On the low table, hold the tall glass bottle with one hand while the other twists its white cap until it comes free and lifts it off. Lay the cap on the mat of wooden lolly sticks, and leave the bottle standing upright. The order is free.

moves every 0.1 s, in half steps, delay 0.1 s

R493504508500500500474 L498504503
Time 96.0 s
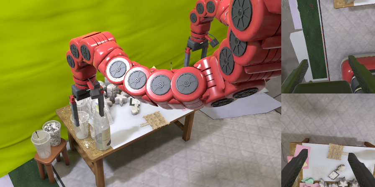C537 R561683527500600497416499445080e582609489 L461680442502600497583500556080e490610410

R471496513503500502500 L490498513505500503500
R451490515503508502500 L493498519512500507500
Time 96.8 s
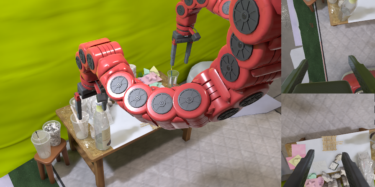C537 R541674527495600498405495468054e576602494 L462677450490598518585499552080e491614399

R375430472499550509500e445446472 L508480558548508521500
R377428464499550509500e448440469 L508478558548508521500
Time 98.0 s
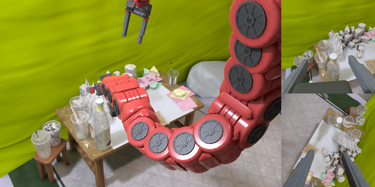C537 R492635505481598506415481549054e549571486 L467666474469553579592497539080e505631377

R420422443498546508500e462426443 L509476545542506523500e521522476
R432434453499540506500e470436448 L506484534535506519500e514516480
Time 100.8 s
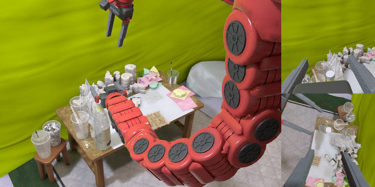C537 R478633495478597511434477572054e538568476 L468674482466526591594500535080e507646377

R495562504e514562492 L499568502e510560483
R497558505e516558493 L497564501e509558480
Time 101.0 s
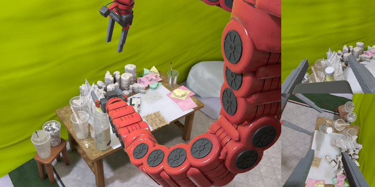C537 R478638495478597511434477572054e538573476 L469679482466526591594500535080e507650377

R497560505e516560493 L497564501e509560480
R497562505e516562493 L497566501e508562482
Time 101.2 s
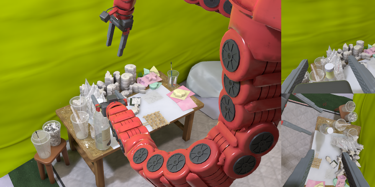C537 R478642495478597511434477572054e538577476 L469683482466526591594500535080e507655377

R497566505e514564492 L497568501e508562482
R495564504e514562492 L497566501e508560482
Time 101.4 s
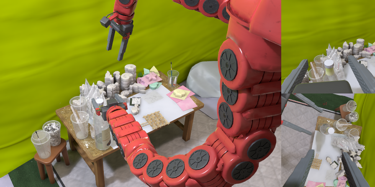C537 R478647495478597511434477572054e538582476 L469688482466526591594500535080e507659377

R495562504e514560492 L497564501e508560482
R495562504e514562492 L497566501e507560483
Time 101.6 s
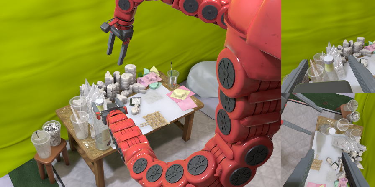C537 R478652495479597511434477572054e538587476 L469693482467526591594500535080e507664377

R497562505e514560492 L496564502e507560483
R497566505e515564495 L496568502e507562483
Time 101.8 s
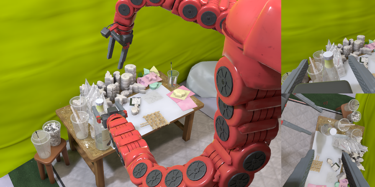C537 R478656495478597511434477572054e538591476 L469697482466526591594500535080e507669377

R497564505e513562494 L498566503e509562485
R497562505e513560494 L497564501e510560483
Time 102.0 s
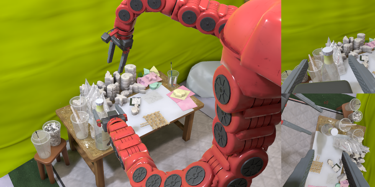C537 R478661495478597511434477572054e538596476 L469702482467526591594500535080e507673377

R495558504e513556494 L499560502e507556483
R497560505e513558494 L497562501e507558483
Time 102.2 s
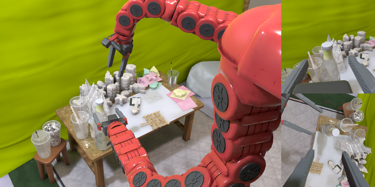C537 R478665495479597511434477572054e538600476 L469706482467526591594500535080e507678377

R495562504e513560494 L499564502e507558483
R497560505e513558494 L497564501e507560483
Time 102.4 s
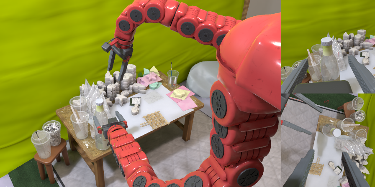C537 R478670495479597511434477572054e538604476 L469710482467526591594500535080e507682377

R495562504e513560494 L497566501e507560483
R498564503e513562494 L497566501e506560485
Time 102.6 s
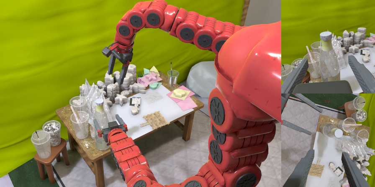C537 R478674495479597511434477572054e538609476 L469715482467526591594500535080e507687377

R498564503e513560494 L497564501e506560485
R498562503e513560494 L499564502e508560486
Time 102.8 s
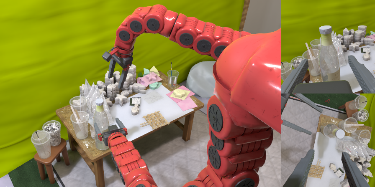C537 R478679495479597511434477572054e538614476 L469719482467526591594500535080e507691376

R497560505e513558494 L499564502e508558486
R495558504e513556494 L499560502e506556485
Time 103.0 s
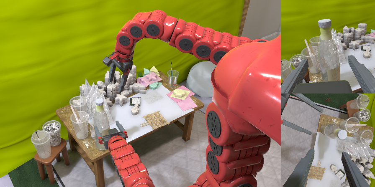C537 R478683495479597511434477572054e538618476 L469724482467526591594500535080e507696376

R495558504e513556494 L497562501e506558485
R496556502e511556493 L497558501e506560485
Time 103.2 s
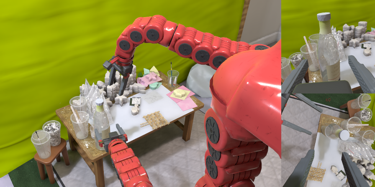C537 R478687495479597511434477572054e538623476 L469728482467526591594500535080e508700376

R496552502e511552493 L497554501e509560485
R498542503e512544495 L497544501e508548486
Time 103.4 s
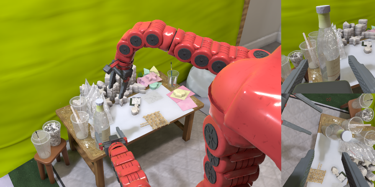C537 R478691495479597511434477572054e538627476 L469732482467526591594500535080e508704376

R497532505e512530495 L497532501e506534485
Le505516487
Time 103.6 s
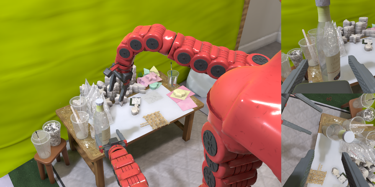C537 R478694495479597511434477572054e538631476 L469736482466526590594500535080e508709376

hold
R496508502
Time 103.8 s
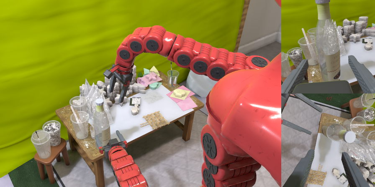C537 R478695495479597511434477572054e539632476 L469737482467526590594500535080e508711376

hold
hold
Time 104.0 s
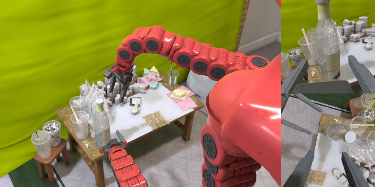C537 R478696495479597511434477572054e538632476 L469737482467526591594500535080e508711376

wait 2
R498506503499506502500 L491512520
R496508502496514502500 L485518537
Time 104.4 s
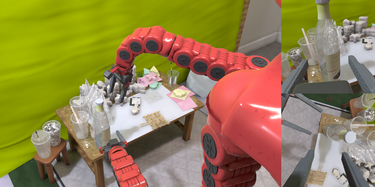C537 R478696495479597511434477572054e538632476 L469737482467526591594500535080e508711376

R496510502494524503500 L474526559
R496512502494530503500 L467536571497498501500
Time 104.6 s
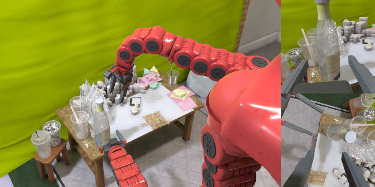C537 R478696495478597511436477573054e539633476 L468737484467526591594500535080e507710378

R496512502494532503500 L465536579
R496510502494530503500 L465536579e489482586
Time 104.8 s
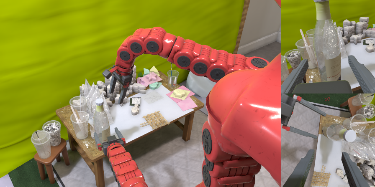C537 R478697495478597511442478578054e539634476 L466738489467526591594500534080e504708383

R496510502494528503500 L465536575e497486587
R496510502494528503500 L464538572e507492586
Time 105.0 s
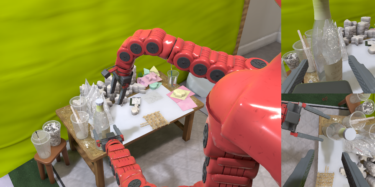C537 R478697495478597511449479583054e539635476 L464739495467525591594500534080e502706391

R496512502494526503500 L469534565e515498581
R498512503495524501500 L472532560
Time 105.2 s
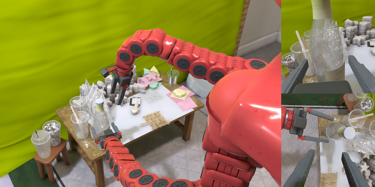C537 R478697495478597511455480587054e538636476 L462741500467526591594500534080e502705398

R499512502495522501500 L477532551
R497512501496522502500 L479532548
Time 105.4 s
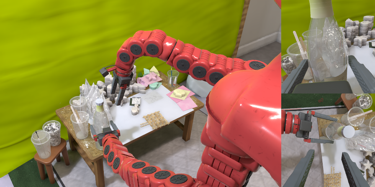C537 R478698495478597511462481590054e538637475 L460742504467526591594500534080e503705405

R497512501494528503500 L482536543497498498500
R495512501492534505500 L483526541
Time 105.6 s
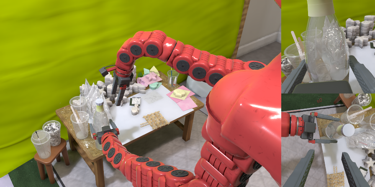C537 R478699494478597511467482593054e538638475 L458744508467526591594500534080e505706410

R496510502492536505500 L485516533
R495510501494532503500 L492512525500498500500
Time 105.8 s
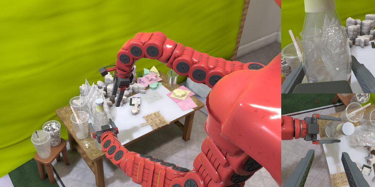C537 R478699494478597511475484596054e538640475 L457745510467527591594500534080e506707414

R497510501496522502500
L496512511
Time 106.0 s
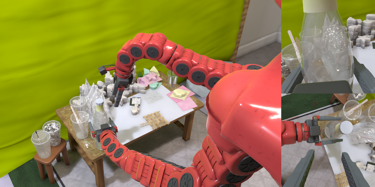C537 R478699494477597511485485598054e538641474 L457745512467527590594500534080e506707416

hold
L496514507500500500460
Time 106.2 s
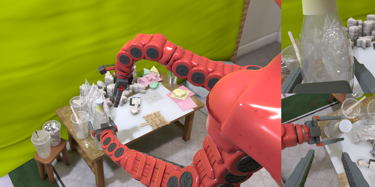C537 R478700494477597511490486599054e538642474 L457745512466526590594500535080e506708416

R496504502 L496514507500500500460
L496514507498500499460
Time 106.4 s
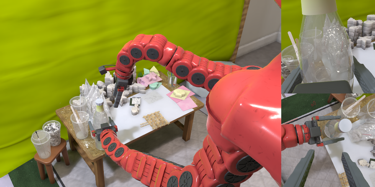C537 R478700494477597511490486599054e538643474 L457745513466526590594500535080e506708417

L496514507498500499460
L496514507498500499490
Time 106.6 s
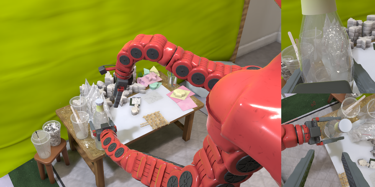C537 R478700494477597511490486599054e538643474 L457745513466526590594500535072e506708417

L496514507498500499490
L496514507498500499490
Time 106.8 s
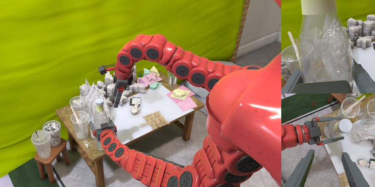C537 R478700494477597511490486599054e538643474 L457745513466526590594500535072e506708417

hold
hold
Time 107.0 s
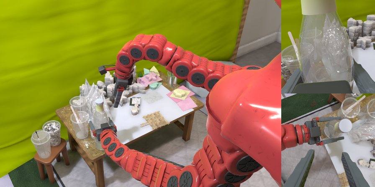C537 R478700494477597511490486599054e538643474 L457745513466526590594500535072e506708417

hold
hold
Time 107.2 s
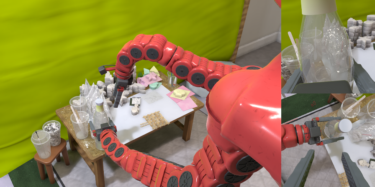C537 R478700494477597511490486599054e538643474 L457745513466526590594500535072e506708417

hold
hold
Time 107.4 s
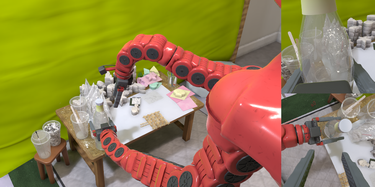C537 R478700494477597511490486599054e538643474 L457745513466526590594500535072e506708417

R497504501
hold
hold
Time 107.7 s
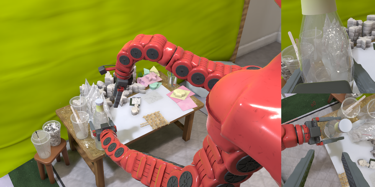C537 R478700494477597511490486599054e538643474 L457745513466526590594500535072e506708417

hold
L499512506501500503500
